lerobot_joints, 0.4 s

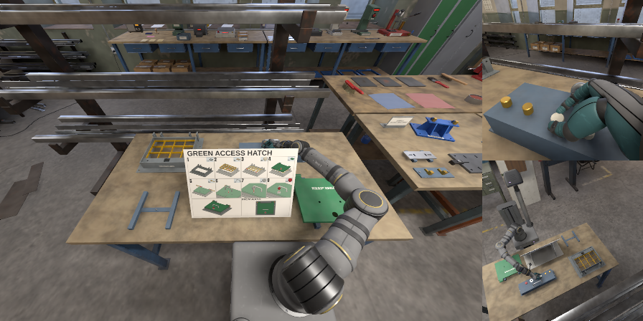R joints 58 88 82 85 121 -30 -157, 623 46 68, 0 71 -71, 100 1 2, 6, tips 13 26 104, 13 53 105, 5 37 55. Torso joints 588. Base. Head 0 49. Camera 18 158 678, 66 0 -75, 0 -100 0
{"j1.pos": 58.1, "j2.pos": 88.5, "j3.pos": 81.9, "j4.pos": 84.8, "j5.pos": 121.0, "j6.pos": -30.2, "j7.pos": -156.8, "grip.pos": 7, "thumb_x.pos": 13.0, "thumb_y.pos": 26.4, "thumb_z.pos": 104.0, "index_x.pos": 13.1, "index_y.pos": 53.1, "index_z.pos": 104.7, "middle_x.pos": 5.3, "middle_y.pos": 36.7, "middle_z.pos": 55.5, "t1.pos": 588.3, "forward.pos": 0.0, "left.pos": 0.0, "turn_left.pos": 0.0, "pan.pos": 0.0, "tilt.pos": 48.8}

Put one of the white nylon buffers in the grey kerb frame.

{"j1.pos": 58.5, "j2.pos": 86.7, "j3.pos": 83.2, "j4.pos": 85.2, "j5.pos": 121.5, "j6.pos": -31.6, "j7.pos": -155.7, "grip.pos": 0, "thumb_x.pos": 15.0, "thumb_y.pos": 41.4, "thumb_z.pos": 98.9, "index_x.pos": 15.1, "index_y.pos": 39.8, "index_z.pos": 100.1, "middle_x.pos": 5.3, "middle_y.pos": 37.7, "middle_z.pos": 52.7, "t1.pos": 588.3, "forward.pos": 0.0, "left.pos": -0.3, "turn_left.pos": 0.0, "pan.pos": -0.1, "tilt.pos": 48.7}
